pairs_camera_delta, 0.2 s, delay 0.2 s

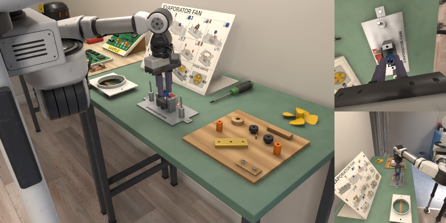R -8 -70 994, 6 87 49, -78 34 -52, 23. Base. Camera 483, -6 -87 -48

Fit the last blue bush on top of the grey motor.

position x=+0 y=+2 z=+2 grip=-8
